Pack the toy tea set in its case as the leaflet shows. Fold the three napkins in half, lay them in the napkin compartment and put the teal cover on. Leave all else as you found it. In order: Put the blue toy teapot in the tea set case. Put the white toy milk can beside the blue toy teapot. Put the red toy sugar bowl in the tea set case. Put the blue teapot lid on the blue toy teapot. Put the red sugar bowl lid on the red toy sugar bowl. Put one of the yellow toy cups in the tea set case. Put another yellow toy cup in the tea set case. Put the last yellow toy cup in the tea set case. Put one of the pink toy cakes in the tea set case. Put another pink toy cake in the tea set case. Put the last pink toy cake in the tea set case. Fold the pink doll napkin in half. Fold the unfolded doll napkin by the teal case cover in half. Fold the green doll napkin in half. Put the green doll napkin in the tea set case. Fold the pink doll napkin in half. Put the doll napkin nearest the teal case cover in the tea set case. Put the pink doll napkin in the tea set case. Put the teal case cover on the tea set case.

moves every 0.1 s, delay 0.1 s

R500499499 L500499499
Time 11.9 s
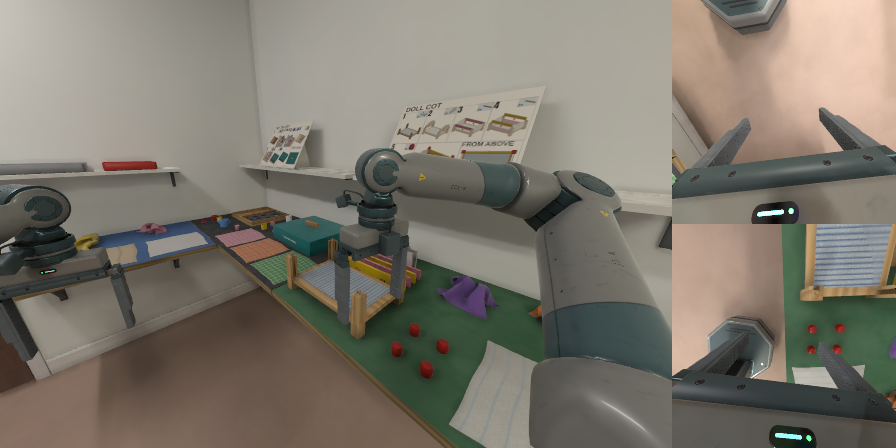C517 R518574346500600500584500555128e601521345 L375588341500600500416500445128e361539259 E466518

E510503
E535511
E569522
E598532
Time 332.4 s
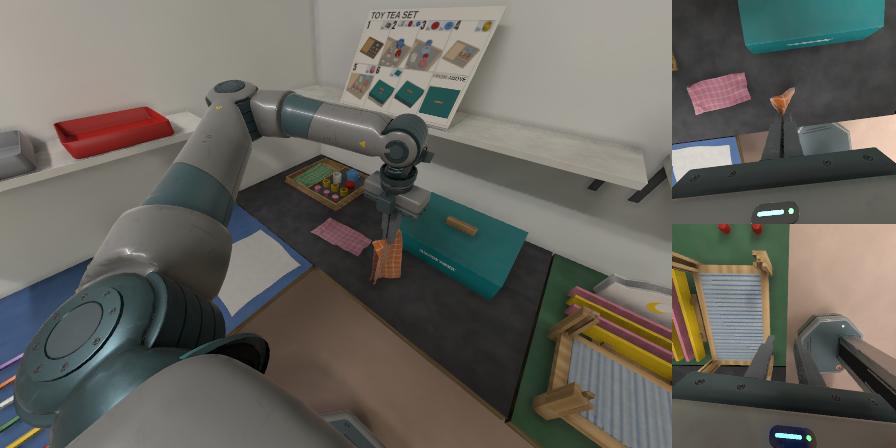C542 R627601235498600502422500438036e645548152 L534602352509599510573500432003e448532376 E538542

R499499500 L484478523502493498500e477493496
L481480527501492499500e475495496
L479481528501491499500
L477486530501490499500
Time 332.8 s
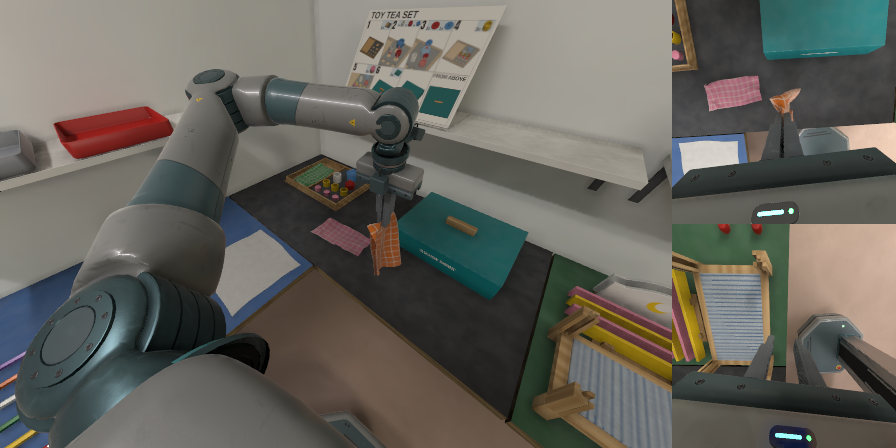C542 R627601235498600502422500438036e645548152 L530595359510599512578500437003e442530375 E538542

L474490532502489500500
L471495534501487500500
L470497535501486500500
L469499535501485500500
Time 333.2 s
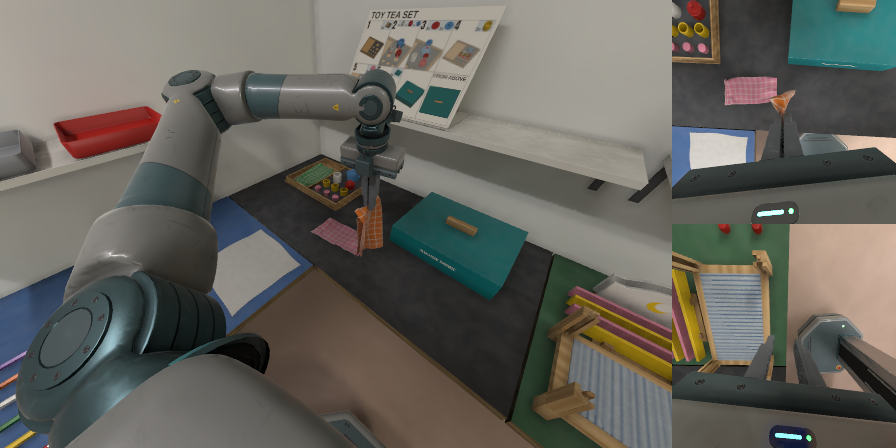C542 R627601235498600502422500438036e645548152 L522591370509599515585500448003e432530373 E538542

L469499535501485500500e477504494
L469499535501485501500
L469498536501485500500
L469499536501485500500
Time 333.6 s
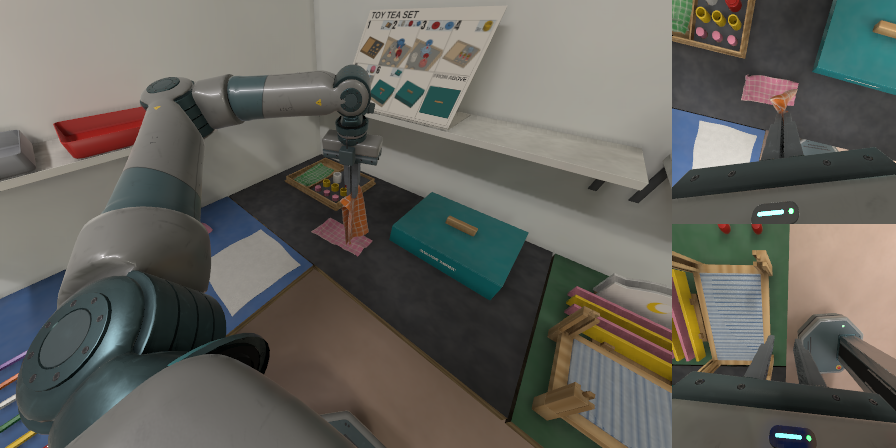C542 R627601235498600502422500438036e645548152 L511591383506598516594500465003e422533371 E538542

L469499536502486500500
L469498535502486500500
L469498535502485500500
L469498535502485500500e488502495
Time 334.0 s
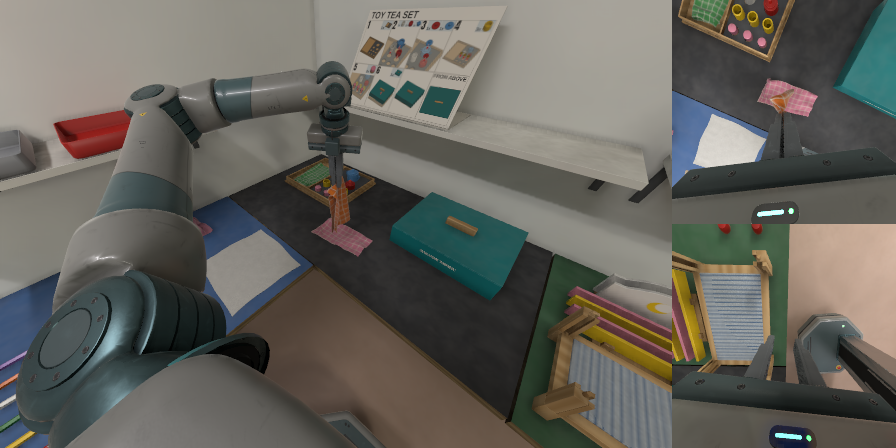C542 R627601235498600502422500438036e645548151 L500590397503598518598500482003e415535369 E538542

L469499535502485500500
L471499534502486500500
L472499532501486499500
L473499532501487499500
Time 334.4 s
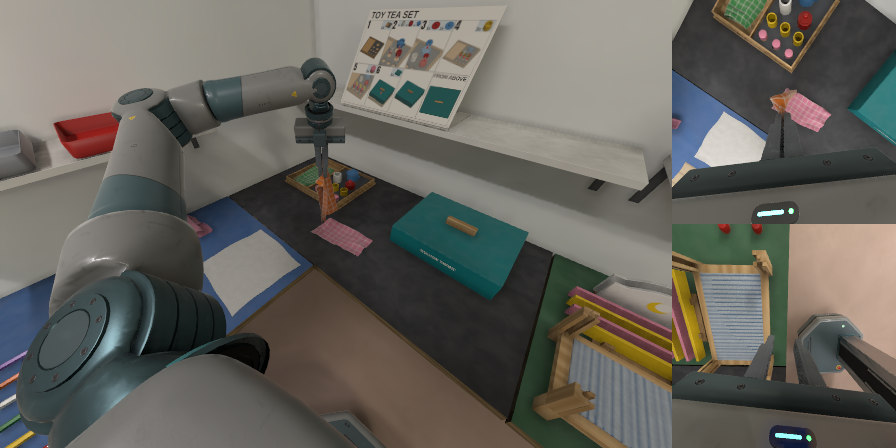C542 R627601235498600502422500438036e645548152 L490590410500598520600500501003e411536367 E538542

L473499531501487499500
L473500531501487500500
L473500530501486500500
L473500531501486499500e500500500
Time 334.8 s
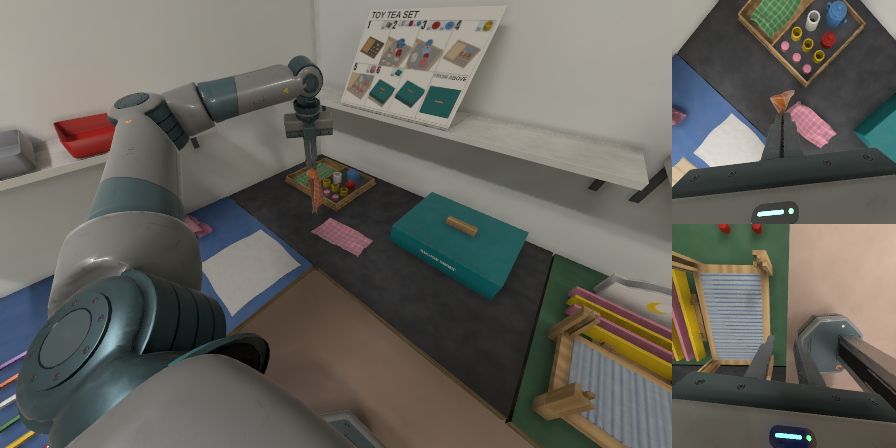C542 R627601235498600502422500438036e645548152 L480590422498598520598499517003e409538367 E538542

L474499531501486499500e500498499
L473499531502487499500
L474499530502487500500
L474499531502487500500
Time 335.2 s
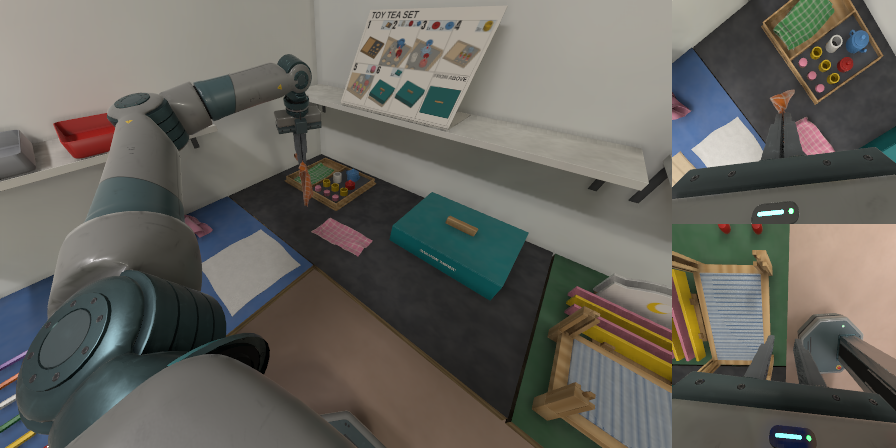C542 R627601235498600502422500438036e645548151 L471591433495598520594497534003e409538367 E538542

L474499531502487499500
L474499531502486499500
L474500529501487499500
L478499525501489500500
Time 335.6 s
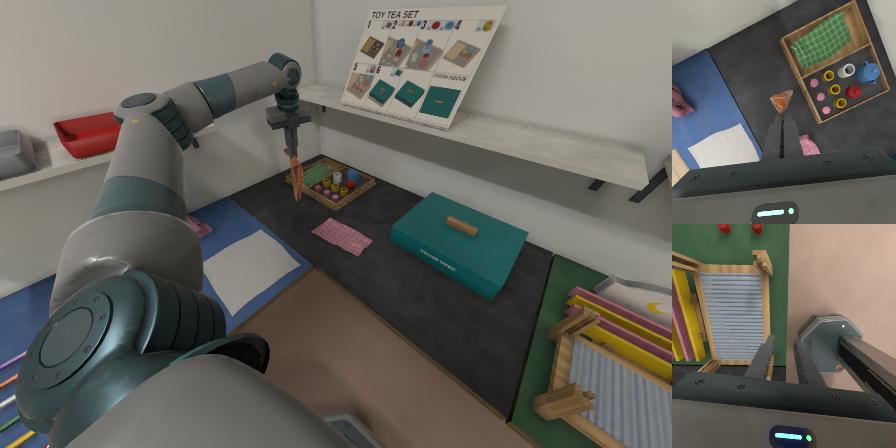C542 R627601235498600502422500438036e645548151 L462591445493598520587496549003e411538368 E538542

L483499519502492500500
L491499510502495500500
L495499504
hold
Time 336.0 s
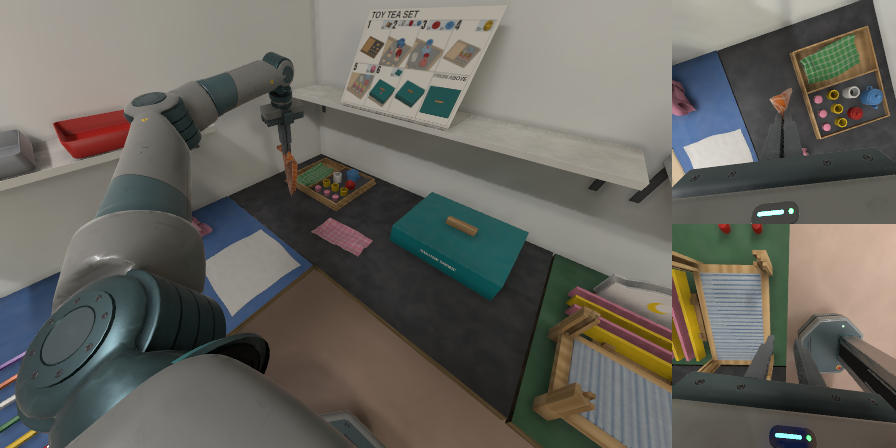C542 R627601235498600502422500438036e645548151 L455591453492598520581495559003e414538369 E538542

hold
hold
hold
hold
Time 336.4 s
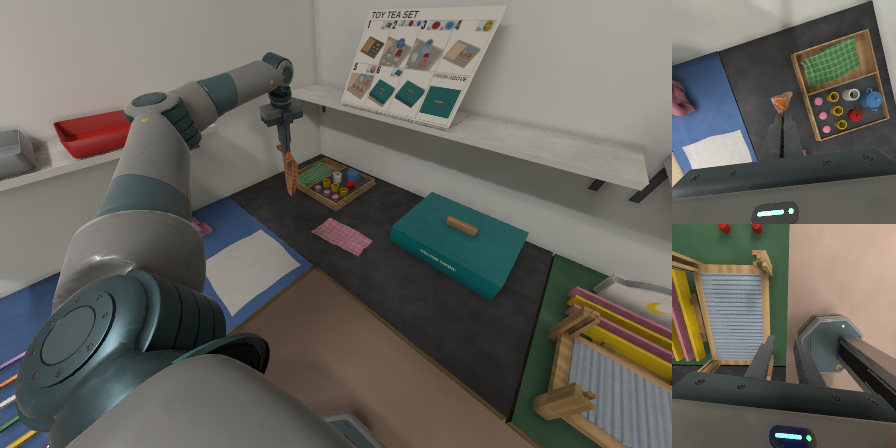C542 R627601235498600502422500438036e645548151 L455591453491598520580495559003e414538369 E538542

L500498498
L501498498
hold
hold
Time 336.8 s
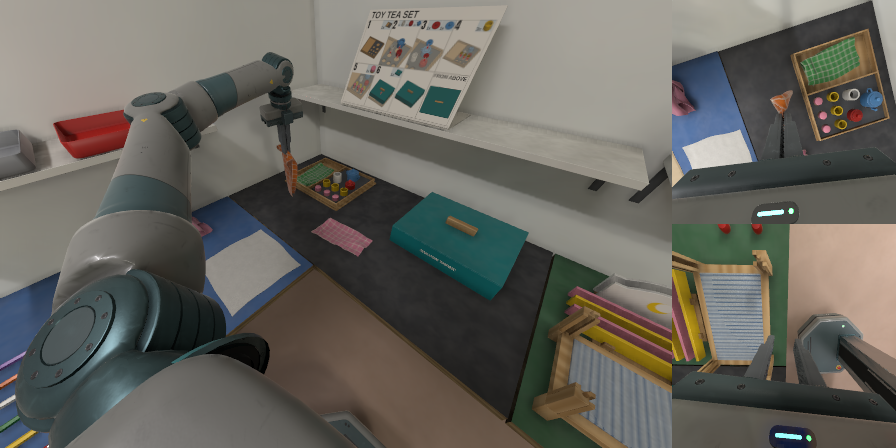C542 R627601235498600502422500438036e645548151 L455591453491597520580495559003e414538369 E538542

hold
hold
hold
hold
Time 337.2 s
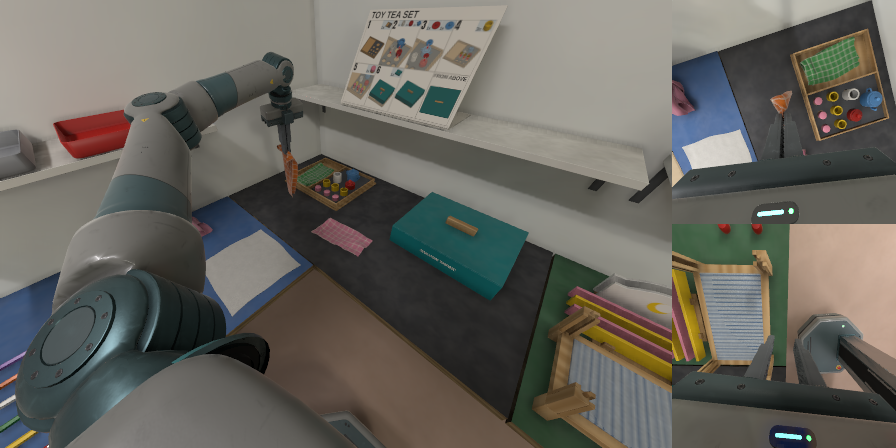C542 R627601235498600502422500438036e645548151 L455591453491598520580495559003e414538369 E538542

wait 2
L499499498
B501500500
L498499496 B502500500
L497499496 B504500500
L496499495 B505500500
L496498494 B506500500
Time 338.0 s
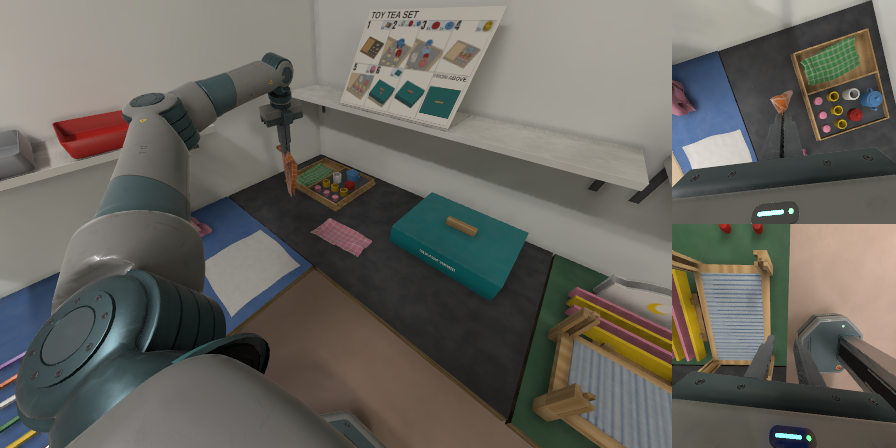C542 R627601235498600502422500438036e645548152 L455591452491597521580495559003e413538369 E538542

L495498492 B507500500
L494498491 B508500500
L492499490 B509500500
L492499489 B510500500
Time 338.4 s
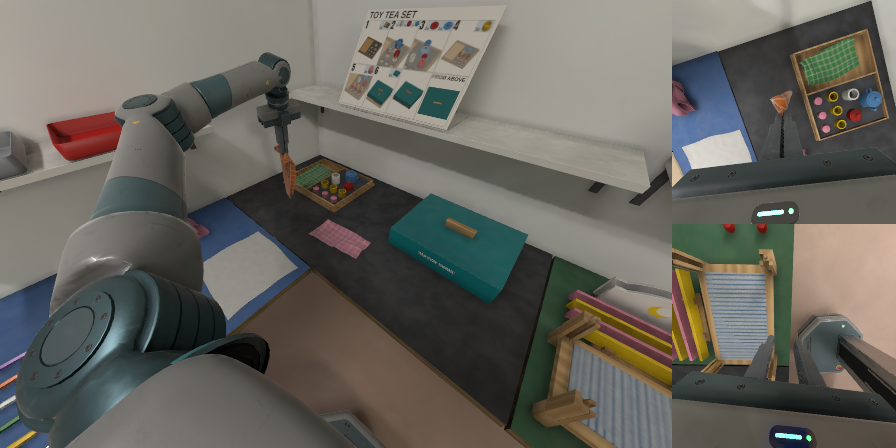C542 R627601235498600502422500438036e645548152 L453591450491597521580495559003e410539368 E538542

L491499488 B512500500
L491499488 B512500500
L491499487 B513500500
L489499486 B514500500
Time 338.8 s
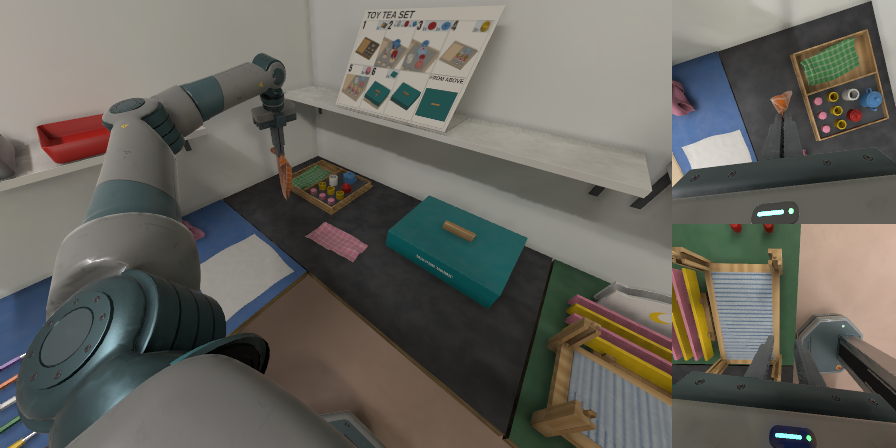C542 R627601235498600502422500438036e645548151 L450591446491597521580495559003e405540365 E538542

L489498485 B515500500
L488499485 B515500500
L488499484499500500500 B515500500
L487499483 B516500500
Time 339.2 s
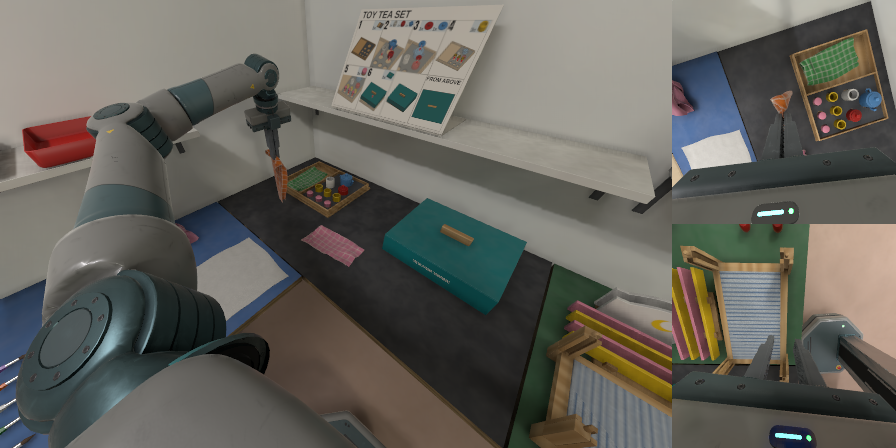C542 R627601235498600502422500438036e645548151 L446591442491597521580494559003e400541362 E538542

L488499483 B516500500
L488499483 B517500500
L488499483 B517500500
L487498482 B517500500
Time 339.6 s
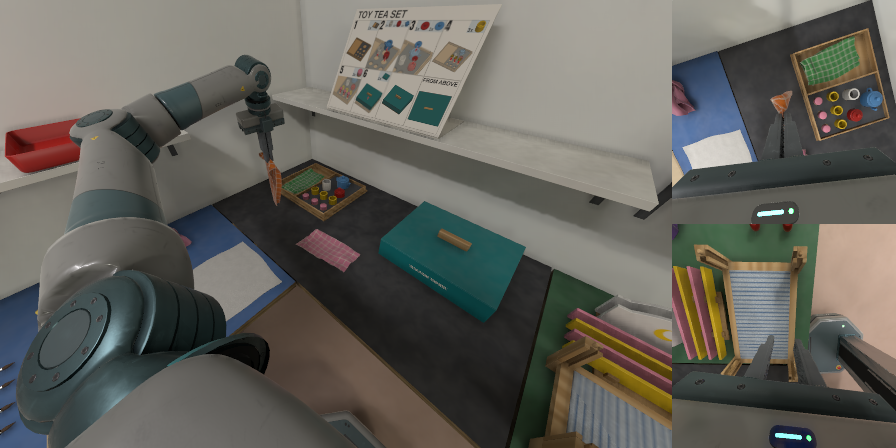C542 R627601235498600502422500438036e645548152 L442591436491598520580495559003e394543359 E538542

L487499482 B517500499
L486498482 B517500499
L487499483 B517500500
L487499483 B517500500
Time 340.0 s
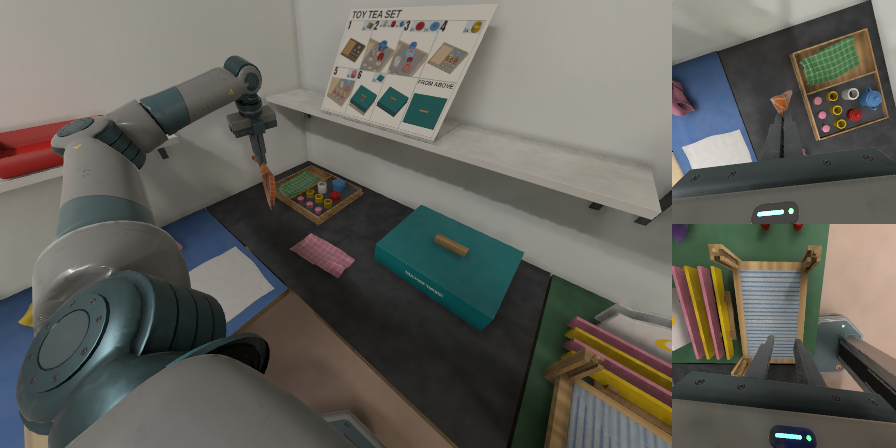C542 R627601235498600502422500438036e645548152 L437591430491598520580495559003e388545355 E538542

L488499483 B516500500
L488499484 B516500500
L488499484 B515500500
L489499485 B515500500
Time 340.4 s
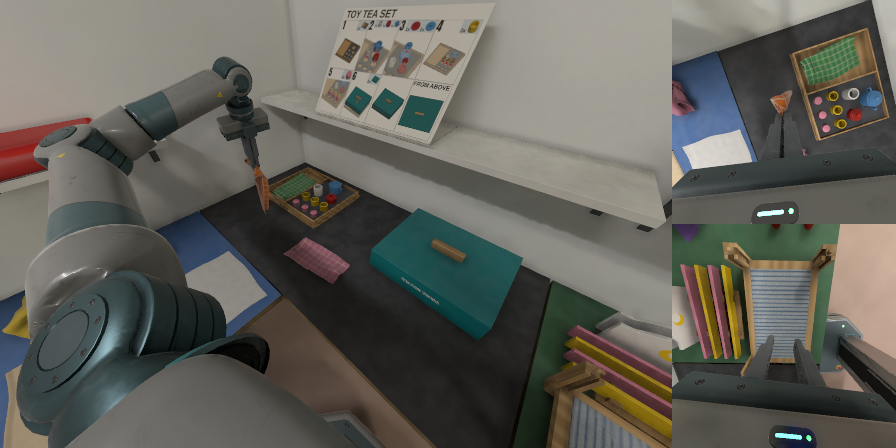C542 R627601235498600502422500438036e645548152 L432591425491598520580495559003e383548350 E538542

L489499485 B514500500
L489499485 B514500500
L490499486 B513500500
L491499487 B512500500
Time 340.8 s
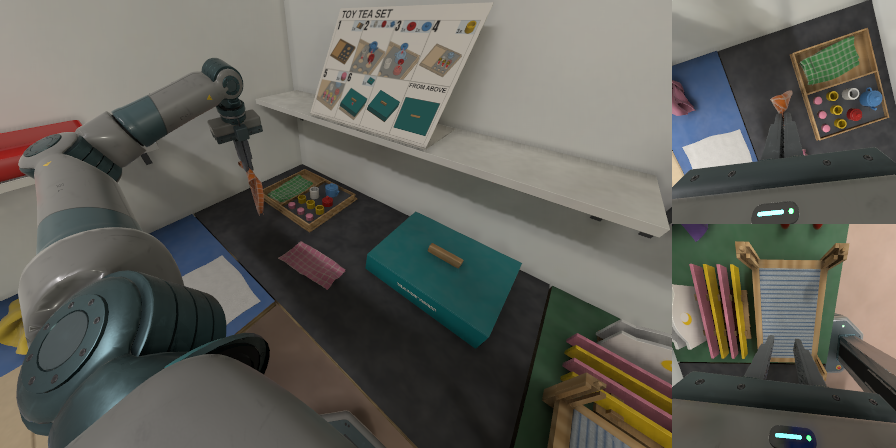C542 R627601235498600502422500438036e645548152 L428591420491598520580495559003e378550347 E538542

L492499489 B510500500
L492499489 B509500500
L493498490 B509500500
L494498491 B508500500
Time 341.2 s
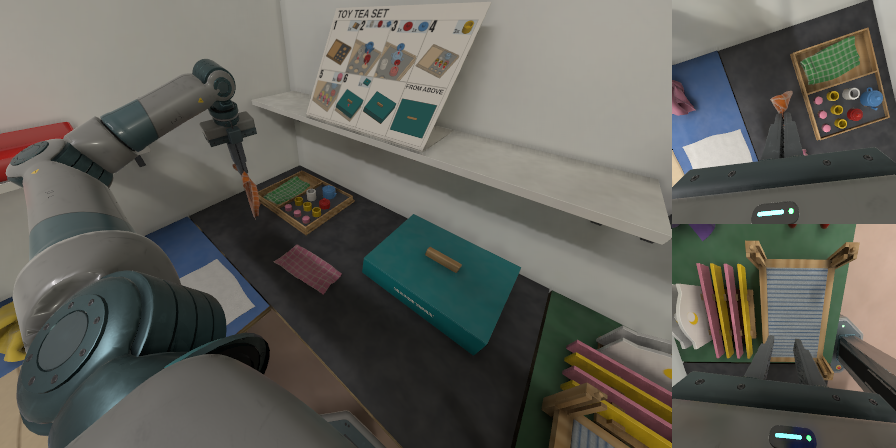C542 R627601235498600502422500438036e645548152 L425591416491598520580495559003e375551343 E538542

L495499493 B507500500
L495499493 B506500500
L496499494 B504500500
B503500500
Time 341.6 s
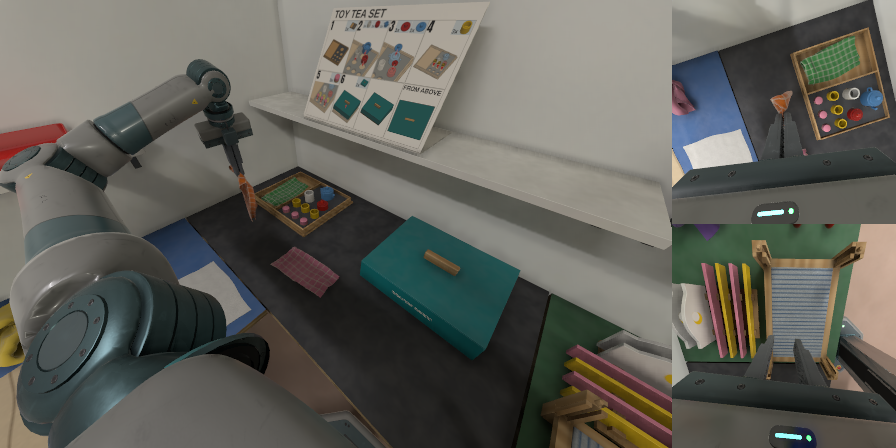C542 R627601235498600502422500438036e645548152 L423591413491598520580495559003e373552341 E538542

L498499497
L499499498
hold
hold
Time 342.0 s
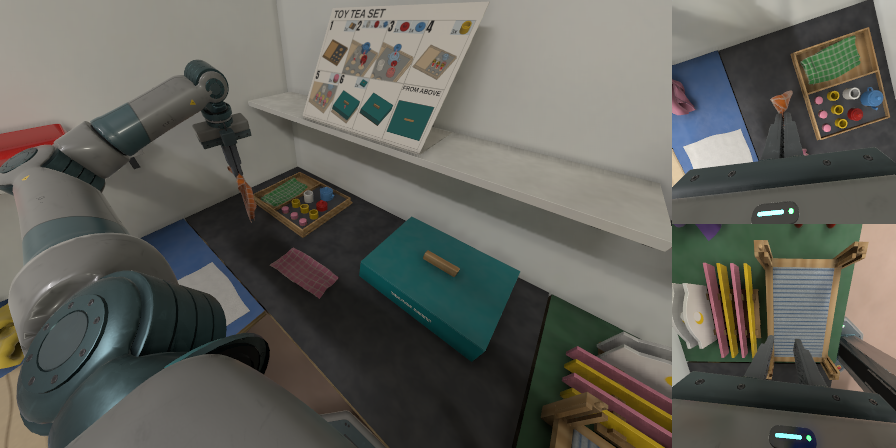C542 R627601235498600502422500438036e645548152 L422591413491598520580495559003e373553341 E538542

hold
L500499500
L498499506501499499500
L495499513501497499500
